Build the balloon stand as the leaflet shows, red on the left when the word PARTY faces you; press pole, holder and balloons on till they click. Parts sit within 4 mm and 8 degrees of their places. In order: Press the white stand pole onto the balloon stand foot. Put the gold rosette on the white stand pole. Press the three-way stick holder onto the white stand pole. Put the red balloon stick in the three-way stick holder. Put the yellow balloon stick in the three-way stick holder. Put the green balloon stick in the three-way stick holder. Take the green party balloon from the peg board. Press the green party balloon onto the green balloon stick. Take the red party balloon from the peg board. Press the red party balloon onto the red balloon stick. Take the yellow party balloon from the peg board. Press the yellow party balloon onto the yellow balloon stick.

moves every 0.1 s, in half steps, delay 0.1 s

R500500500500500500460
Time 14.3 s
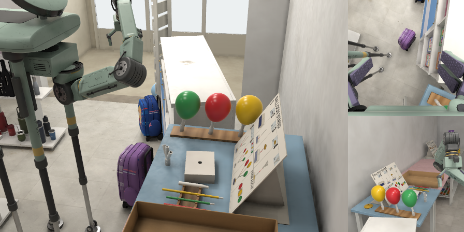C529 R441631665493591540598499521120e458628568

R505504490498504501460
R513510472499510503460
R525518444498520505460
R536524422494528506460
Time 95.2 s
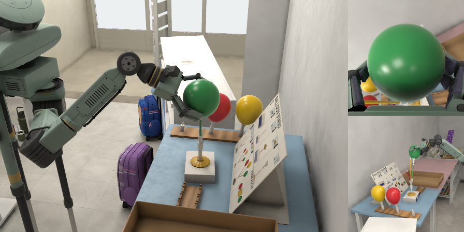C529 R521622496589546493467552421106e400650479

hold
R498500501
R497502499502500499504
R497504499
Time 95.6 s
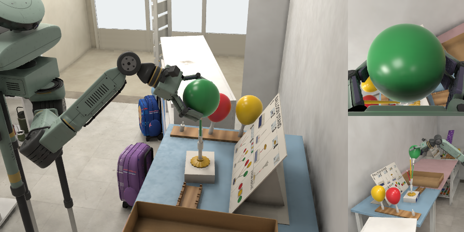C529 R521622496589546493467552421106e399651479

R498504501
R499504503
R499504504
R501506504
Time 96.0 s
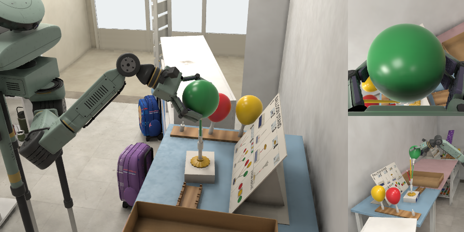C529 R520623497589545493467553422106e399651479

R501506502
R501506502
R501504502
R499506504
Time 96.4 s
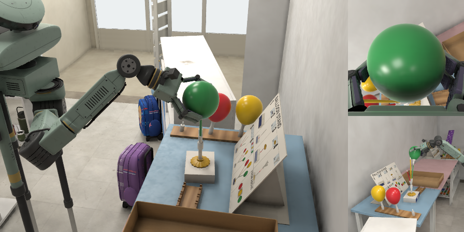C529 R521624497589545493467553422106e399652479

R500508506
R500510506
R500510506
R499508504
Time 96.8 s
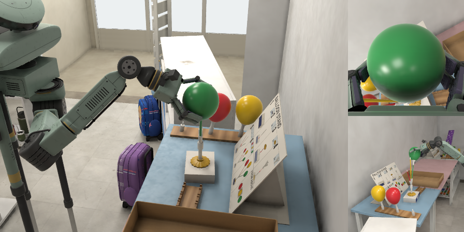C529 R521626499589545493467553422106e399653478

R501504502
hold
hold
hold
R501502502500500500490
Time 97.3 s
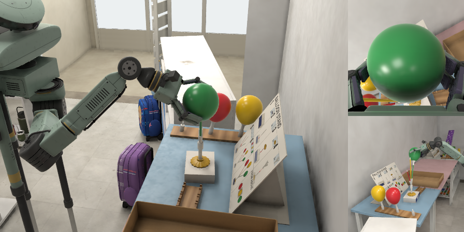C529 R521626499589546493467553422106e399653478

R501504502
R499506504
R499506504
R502508506
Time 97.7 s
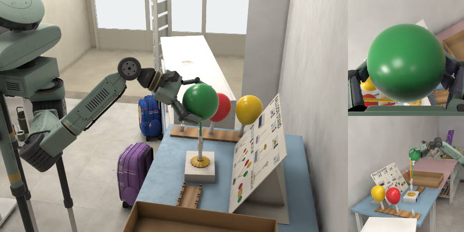C529 R520627499589545493467553422106e398654478

R502510506
R503512508
R503514508
R505516509
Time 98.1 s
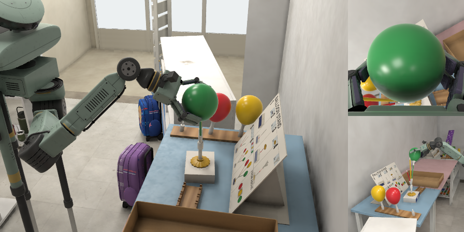C529 R520627499589545493467553422106e398654478

R503502501500500500500
R504500501499500503500
hold
hold
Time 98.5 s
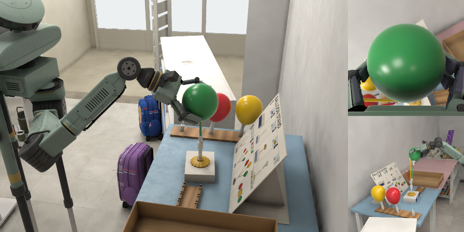C529 R520626499589546492466552422106e399653478

hold
hold
hold
R500500500
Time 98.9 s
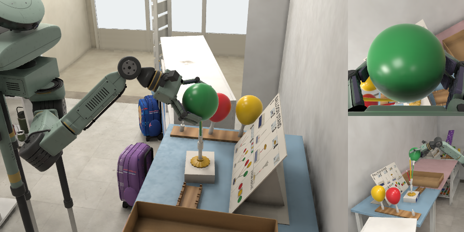C529 R520626499589546492466552422106e399653478

hold
hold
hold
R500500500500500500514
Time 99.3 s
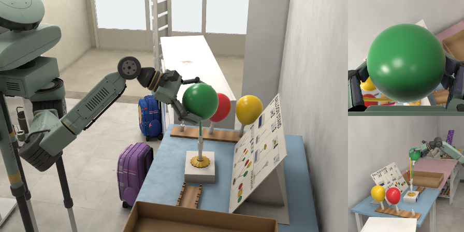C529 R520626499589546492466552422106e399653478

hold
hold
R500500500
hold
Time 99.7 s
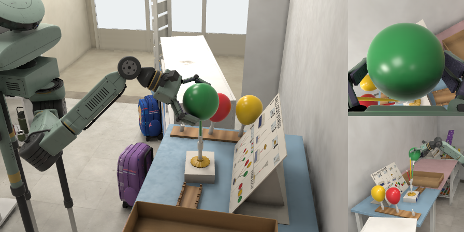C529 R520626499589546492466552422120e399653478

hold
R496498501
R482492502
R460482501
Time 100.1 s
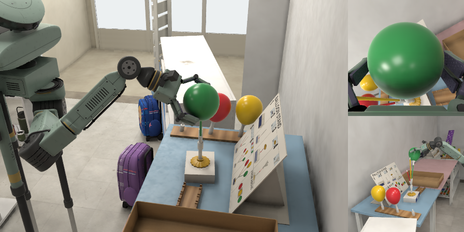C529 R520626500589546492466552422120e398653478

R439470503
R426464512
R427474534501498502500
R444494558
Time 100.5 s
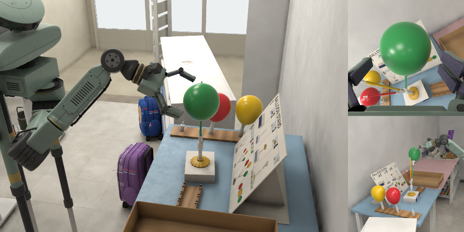C529 R507620501589545492466552422120e391651477

R472520582
R496538595
R510546594
R514542582
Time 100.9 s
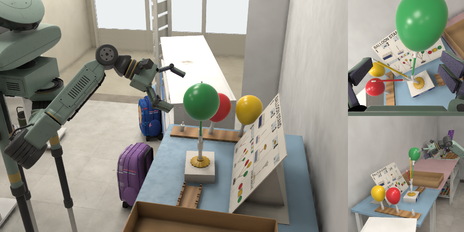C529 R502626520589546493467552421120e390649477

R512532557
R506520536
R503510516
hold
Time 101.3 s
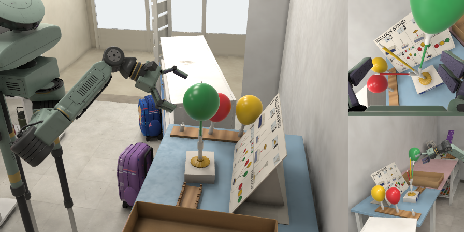C529 R504631529588546493466552421120e394648478

R501500502
hold
R501502504
R505510520497498499500
R510522541494494500500
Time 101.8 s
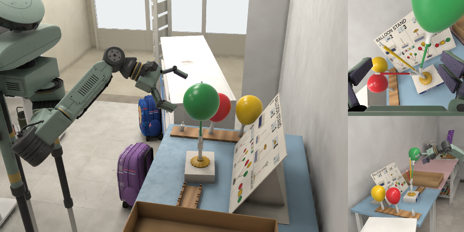C529 R504631529588546493467552421120e394648478

R517536566490488501500
R521546582488484502500
R523552596486482503500
R524552598484482502500
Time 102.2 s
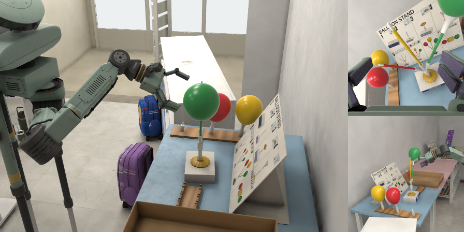C529 R507637541589546497472547416120e401647480

R522552596482478502500
R522552596480476503500
R522554596478474504500
R524554598476472504500
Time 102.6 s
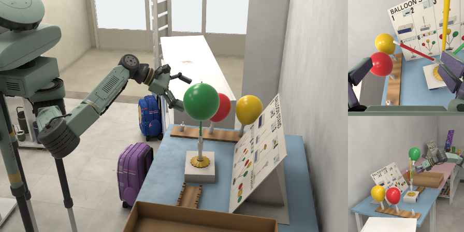C529 R512648562588548504485535407120e414645485

R527554599476472504500
R527552592477472502500
R526550586479474501500e557492541
R524542574482476502500e548490540
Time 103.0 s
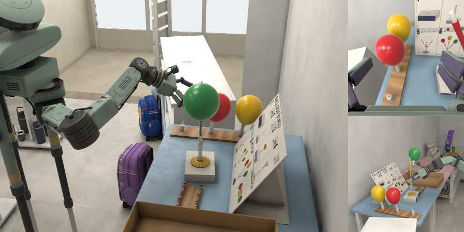C529 R517660582585551512503518402120e428643493

R517530553486484503500
R511518532492490503500
R505508513496494501500
hold
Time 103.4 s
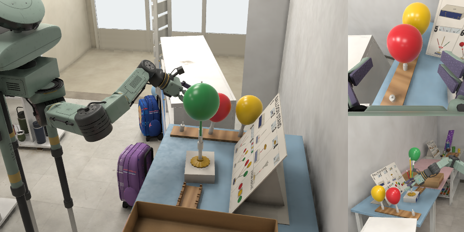C529 R521667594582554517516507401120e436641500

hold
hold
R515508501
R531520504
